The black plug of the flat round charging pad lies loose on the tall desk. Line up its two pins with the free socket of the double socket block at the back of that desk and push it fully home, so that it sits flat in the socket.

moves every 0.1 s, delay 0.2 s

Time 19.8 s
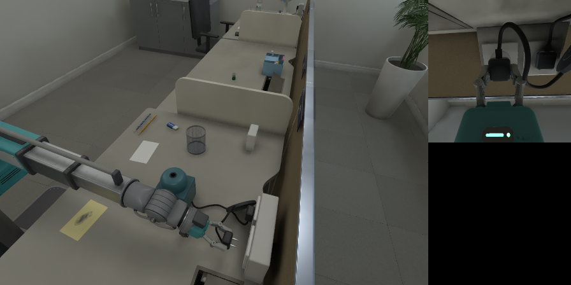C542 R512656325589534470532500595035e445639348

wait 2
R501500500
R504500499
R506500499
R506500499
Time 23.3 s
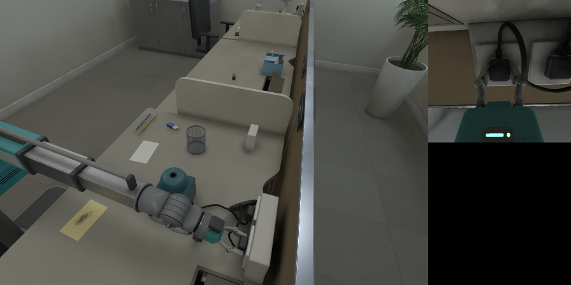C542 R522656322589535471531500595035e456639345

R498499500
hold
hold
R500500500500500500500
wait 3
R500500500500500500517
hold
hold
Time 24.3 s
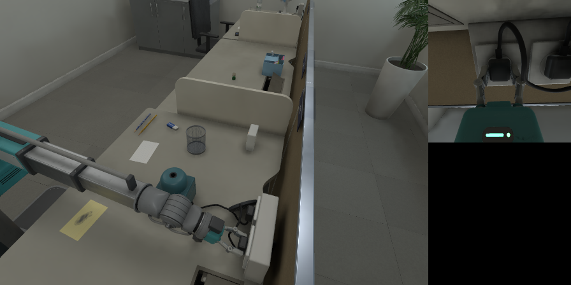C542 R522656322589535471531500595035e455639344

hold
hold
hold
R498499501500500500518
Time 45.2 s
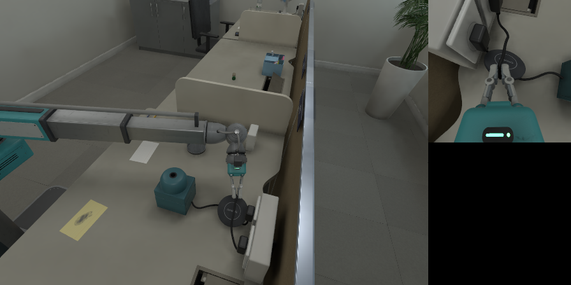C542 R523656362502563422400503500005e497625400

R503506501504503500500
R502506501505502500500
R501506502505502500500
R501506501505501500500
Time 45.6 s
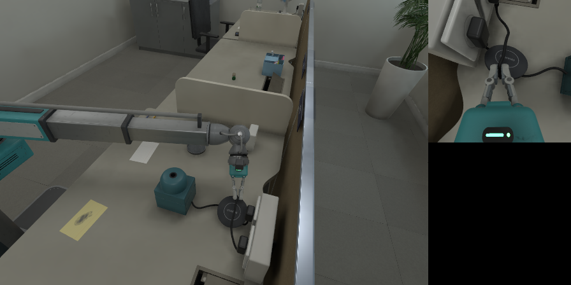C542 R524658362499567426400503504005e499626399

R501506501505501499500
R501506501505501499500
R500506501505501500500
R499506499505500500500
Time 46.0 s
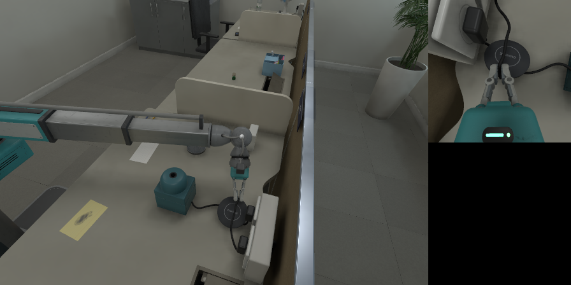C542 R524661363498573431400503506005e501625396

R499506498505500500500
R498505498505500500500
R498504497
R498503495502501501500
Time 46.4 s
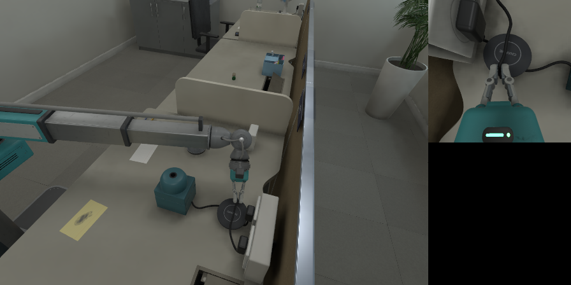C542 R524663362498577436400503506005e500625394

R498502494502501501500
R498502493
R498501493
R498502493501500500500
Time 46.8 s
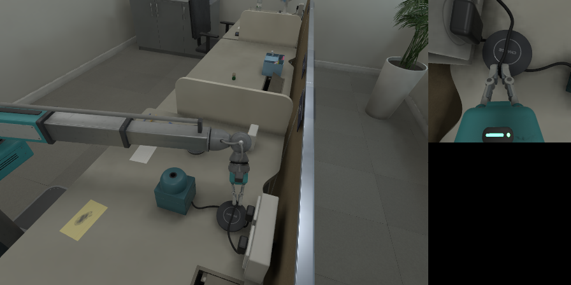C542 R523664361498579438400503506005e500626392

R498502492
R498501491
R498501491501501501500
R498501491
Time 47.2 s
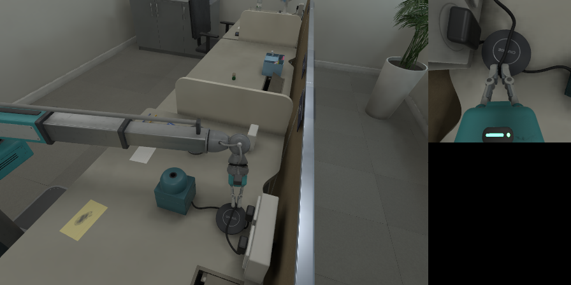C542 R522664358499579439400503506005e498625389

hold
R500501495
hold
hold
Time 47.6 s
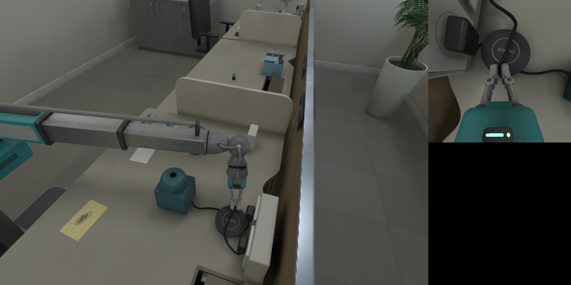C542 R522664357498580440400503506005e498625388

hold
R500500499
R500501500500500500517
R500501500
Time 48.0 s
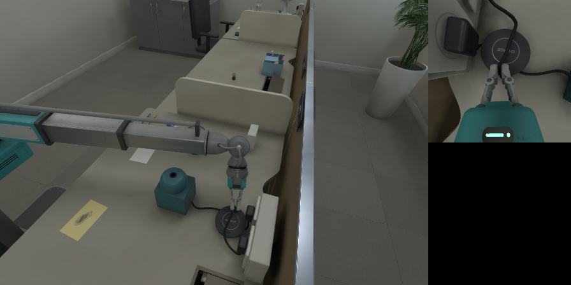C542 R521664357498580440400502506005e498625388

hold
hold
hold
hold
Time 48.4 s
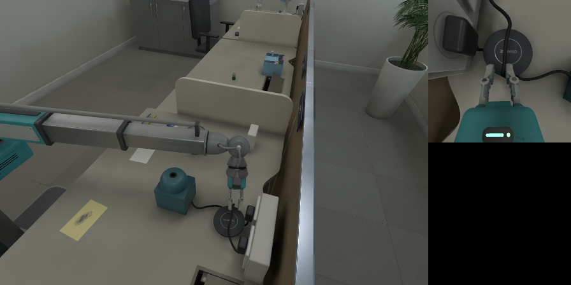C542 R521664357498580440400503506022e498625388

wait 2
R500496504496500501500
R500492509492500501500
R499488514489500500500
R499485516487500501540
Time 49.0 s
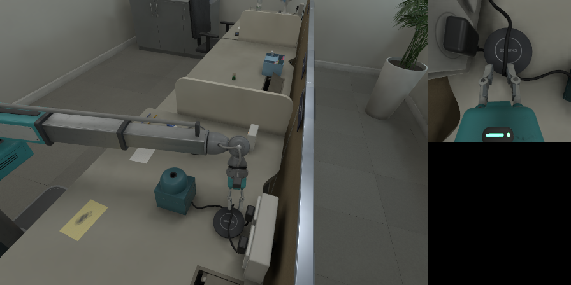C542 R521664357498579438400502506022e498625389

R498482521485500501540
R498481525485500501540
R496481529486500501540
R496482530487500501534
